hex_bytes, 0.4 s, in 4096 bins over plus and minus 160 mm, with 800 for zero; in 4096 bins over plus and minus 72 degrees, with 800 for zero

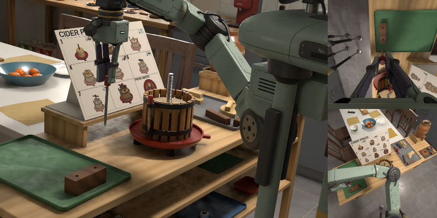R -120 351 1315, 0 100 0, -80 0 59, 15. Base. Camera 657, 2 31 95, 100 -8 0

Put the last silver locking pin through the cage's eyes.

2FA7E476C800800800FFF800800800
